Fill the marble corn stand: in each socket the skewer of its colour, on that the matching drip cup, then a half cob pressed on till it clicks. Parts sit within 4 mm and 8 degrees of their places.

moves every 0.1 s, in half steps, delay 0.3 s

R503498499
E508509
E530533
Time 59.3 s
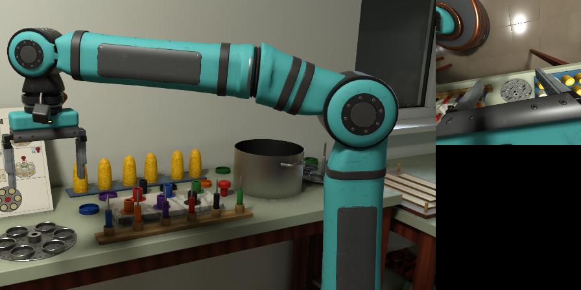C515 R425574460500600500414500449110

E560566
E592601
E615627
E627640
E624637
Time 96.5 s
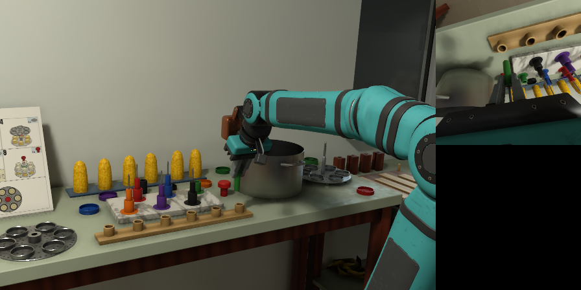C515 R516599561477587544411500454015

R411502591
R416506587
R433516568
R453524547
R476520524
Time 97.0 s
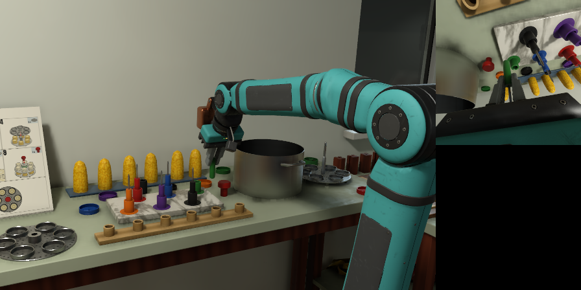C515 R498598579477587544411500454015

hold
hold
hold
hold
R501514498
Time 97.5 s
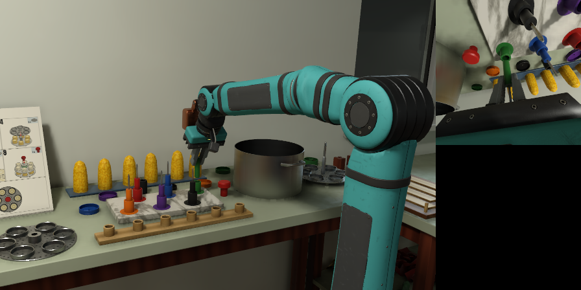C515 R489601589477587544411500454015

R501528498
R500546500
R500552500
R501548498
R501536498
R502520496
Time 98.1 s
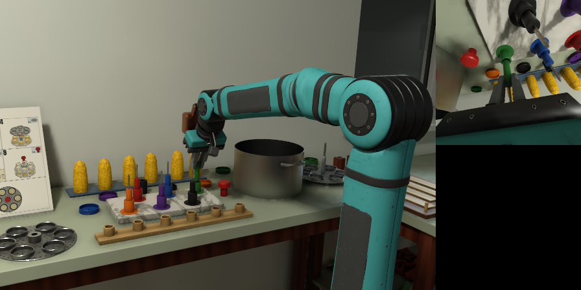C515 R488605589477587544411500454015

R501510498500500500515
R501502498
hold
hold
hold
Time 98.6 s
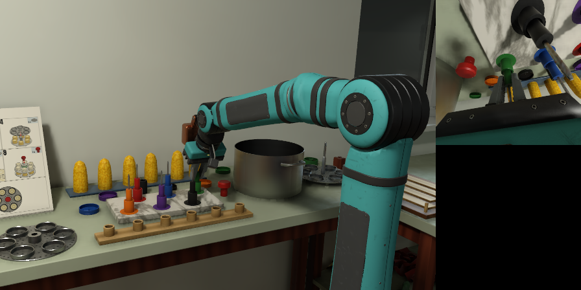C515 R488613589477587544411500454025

R501498498
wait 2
R507472488
R513444480
R522406475
R527384483500504500500
R525392525500506500500
R519412571500510500540
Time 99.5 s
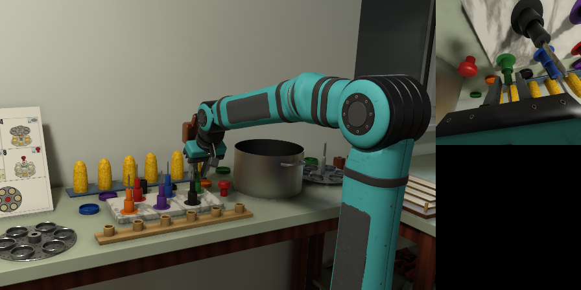C515 R489610588477587544411500454030

R512448614500512500500
R505482634500512500500
R503524630500512500500
R503560615502510501500
R502596586502508501500
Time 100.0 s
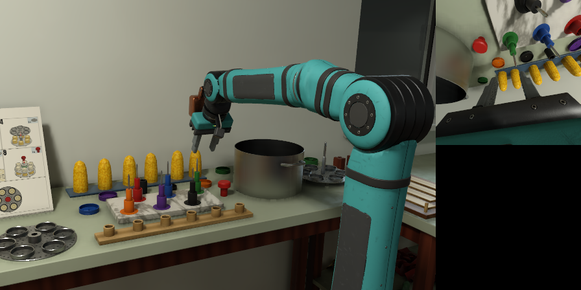C515 R493591595479587545410500457058

R500616556
R500612528
R500590511
R501556503
hold
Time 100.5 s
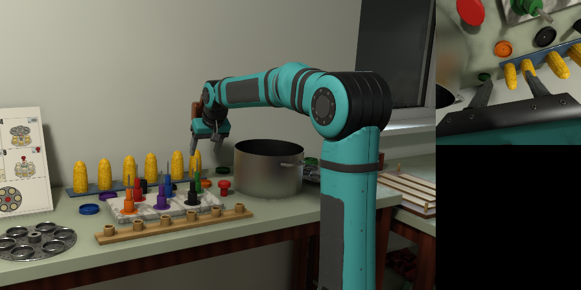C515 R493603616481587546407500463070

hold
hold
hold
hold
hold
